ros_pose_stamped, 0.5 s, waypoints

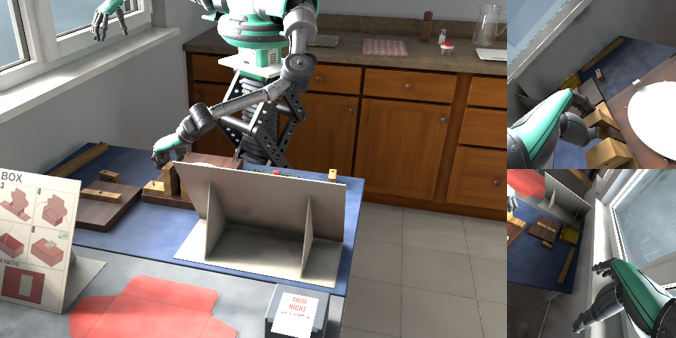R 399 -332 1158, 0 -1 -100, 98 21 0, 96, tips 15 -12 123, 21 106 124, 4 106 125, -13 107 122, -28 104 102. L 567 209 871, 4 -8 -100, -47 88 -9, 17, tips 15 -31 124, 24 -63 126, 6 -63 125, -10 -43 56, -22 -42 51. Base. Camera 1292 1301 1542, -62 -63 -46, -71 70 0
right_pose: {position: {x: 0.3992, y: -0.3323, z: 1.1577}, orientation: {x: 0.630, y: 0.776, z: -0.002, w: 0.003}}
right_gripper: {position: 0.0960}
right_thumb: {thumb_x: 0.0150, thumb_y: -0.0121, thumb_z: 0.1231}
right_index: {index_x: 0.0211, index_y: 0.1057, index_z: 0.1242}
right_middle: {middle_x: 0.0040, middle_y: 0.1063, middle_z: 0.1253}
right_ring: {ring_x: -0.0125, ring_y: 0.1067, ring_z: 0.1216}
right_little: {little_x: -0.0281, little_y: 0.1044, little_z: 0.1022}
left_pose: {position: {x: 0.5674, y: 0.2092, z: 0.8708}, orientation: {x: -0.244, y: 0.969, z: -0.046, w: 0.009}}
left_gripper: {position: 0.0172}
left_thumb: {thumb_x: 0.0151, thumb_y: -0.0306, thumb_z: 0.1244}
left_index: {index_x: 0.0240, index_y: -0.0626, index_z: 0.1258}
left_middle: {middle_x: 0.0060, middle_y: -0.0630, middle_z: 0.1247}
left_ring: {ring_x: -0.0103, ring_y: -0.0433, ring_z: 0.0559}
left_little: {little_x: -0.0221, little_y: -0.0422, little_z: 0.0507}
base: {forward: 0.0000, left: 0.0000, turn_left: 0.000}

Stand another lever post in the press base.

right_pose: {position: {x: 0.3992, y: -0.3324, z: 1.1576}, orientation: {x: 0.630, y: 0.777, z: -0.002, w: 0.003}}
right_thumb: {thumb_x: 0.0149, thumb_y: -0.0120, thumb_z: 0.1231}
left_pose: {position: {x: 0.5668, y: 0.2096, z: 0.8704}, orientation: {x: -0.244, y: 0.969, z: -0.046, w: 0.009}}
left_gripper: {position: 0.0327}
left_thumb: {thumb_x: 0.0148, thumb_y: -0.0213, thumb_z: 0.1246}
left_index: {index_x: 0.0242, index_y: -0.0721, index_z: 0.1260}
left_middle: {middle_x: 0.0061, middle_y: -0.0722, middle_z: 0.1250}
left_ring: {ring_x: -0.0103, ring_y: -0.0413, ring_z: 0.0579}
left_little: {little_x: -0.0221, little_y: -0.0412, little_z: 0.0527}
base: {forward: 0.0001, left: 0.0001, turn_left: 0.000}
